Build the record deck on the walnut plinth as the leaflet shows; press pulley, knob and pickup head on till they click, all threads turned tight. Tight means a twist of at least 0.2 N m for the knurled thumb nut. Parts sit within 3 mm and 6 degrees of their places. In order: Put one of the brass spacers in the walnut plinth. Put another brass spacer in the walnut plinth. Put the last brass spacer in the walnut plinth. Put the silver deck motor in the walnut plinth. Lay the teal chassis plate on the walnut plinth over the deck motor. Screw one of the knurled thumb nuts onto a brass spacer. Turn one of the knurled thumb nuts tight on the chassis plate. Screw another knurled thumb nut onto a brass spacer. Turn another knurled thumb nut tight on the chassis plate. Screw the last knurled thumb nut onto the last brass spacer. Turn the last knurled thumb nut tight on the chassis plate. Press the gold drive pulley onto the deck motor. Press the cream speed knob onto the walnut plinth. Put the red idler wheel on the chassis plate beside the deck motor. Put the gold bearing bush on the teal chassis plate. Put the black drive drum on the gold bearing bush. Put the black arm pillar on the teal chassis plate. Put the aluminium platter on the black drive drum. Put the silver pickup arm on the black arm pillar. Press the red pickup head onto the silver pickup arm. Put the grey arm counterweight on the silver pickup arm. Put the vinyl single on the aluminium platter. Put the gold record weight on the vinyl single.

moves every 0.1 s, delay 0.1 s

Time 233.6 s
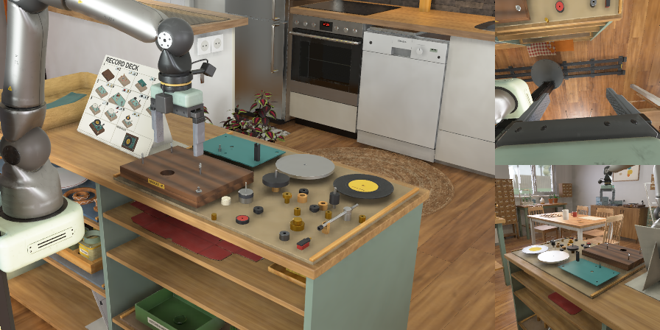C522 R467617561500600500576500434110e386541598

hold
B500497500
B500488500
B500475500
B500463500
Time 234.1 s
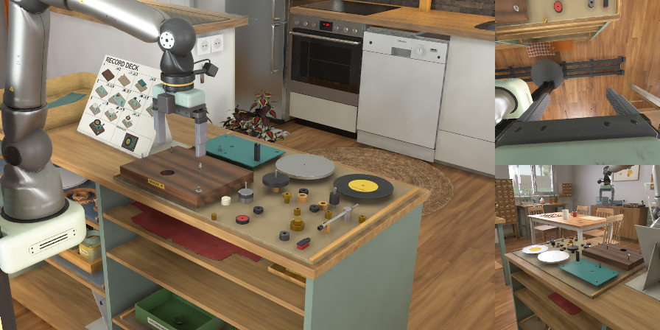C522 R471617558500600500576500434110e390541594

B500454500
B500447500
B500441500
B500438499
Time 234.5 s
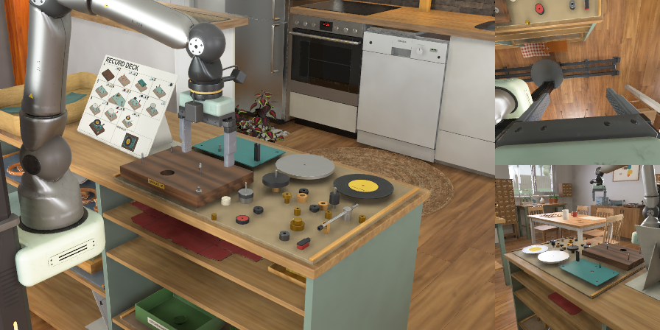C522 R486617545500600500576500434110e403541584

B500438499
B500440500
B500445500
B500452500
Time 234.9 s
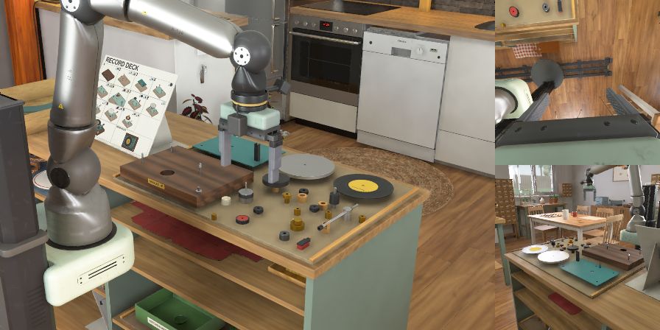C522 R509618524500600500575500434110e428541561

B500461500
B500471500
B500482500
hold
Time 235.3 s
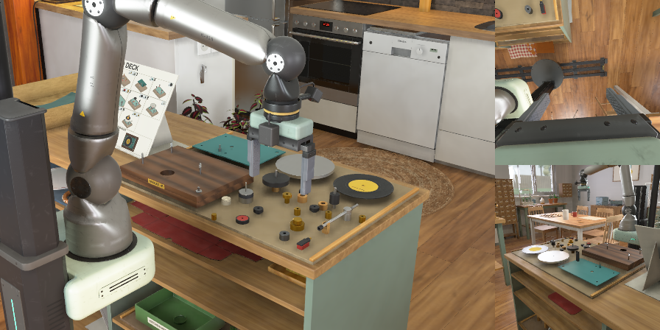C522 R519618515500600500575500434110e439541552

hold
hold
hold
hold
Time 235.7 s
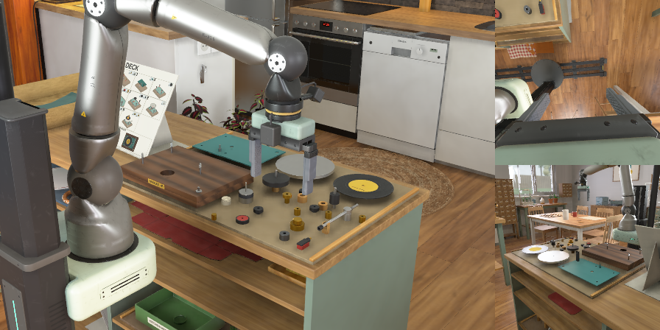C522 R519617515500600500575500434110e438541552

hold
R501501507
R503503517
R504506530
R506509541
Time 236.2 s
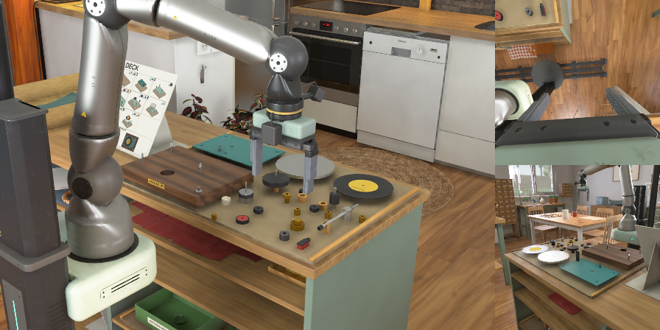C522 R520618521500600500575500434110e438541554

R507510547
R507511548
R507511548
R508511548500500500460
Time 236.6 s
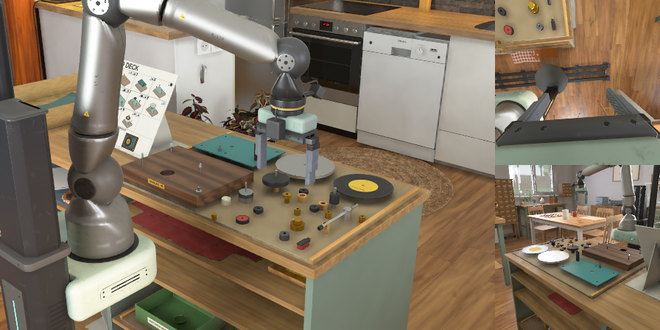C522 R523623541500600500575500434110e437540557

R507512548500500500460
R507513548501500500460
R507513548501500500460
R508514547500500500464
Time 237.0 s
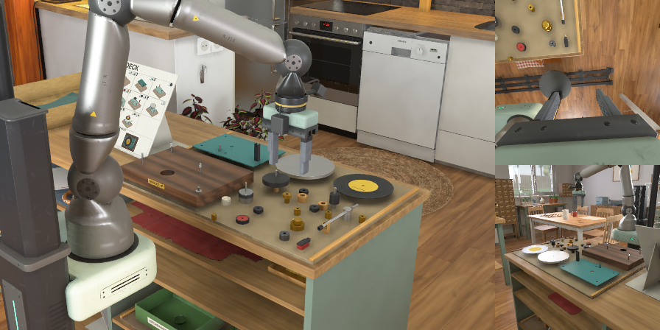C522 R526629563500600500575500434055e441541559

R507514547
R507515547
R507516547
R507517547
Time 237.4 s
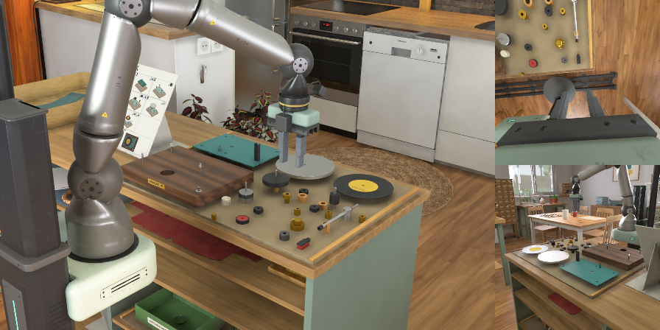C522 R529635584500600499575500434034e450543564

R507517546
R507518545
R507520545
R507522544
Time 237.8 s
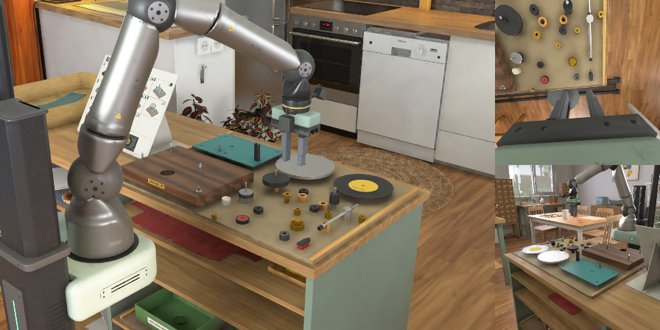C522 R532643605500600499575500434034e460548571

R506525543e525515516
R506527540
R506530534
R504531528
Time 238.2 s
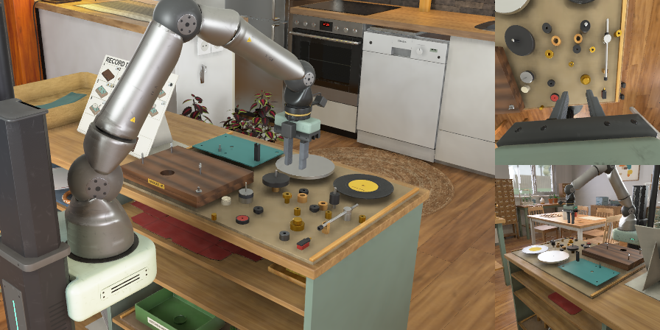C522 R535655624500600499575500434034e471555579

R502525517
R501518508
R500511503
R500506501
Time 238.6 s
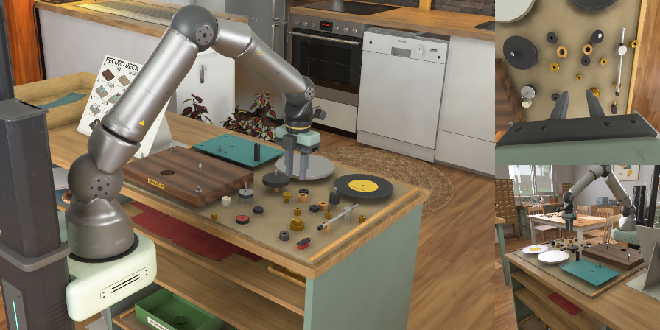C522 R536665630500600499575500434034e476559583

R500502500
hold
hold
hold
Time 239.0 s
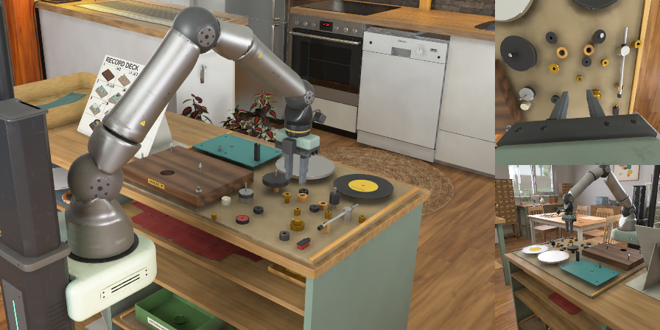C522 R536666630500600500575500434034e476560583

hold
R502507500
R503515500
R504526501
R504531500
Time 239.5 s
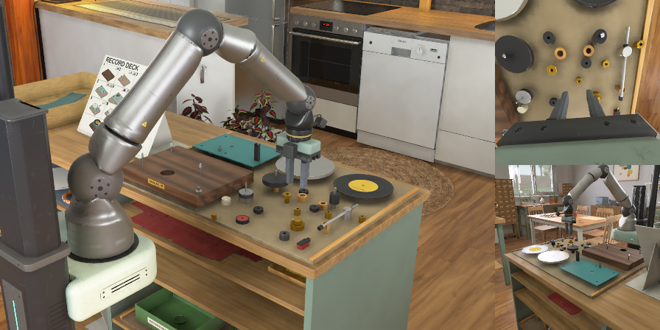C522 R537673631500600500575500434034e479563585

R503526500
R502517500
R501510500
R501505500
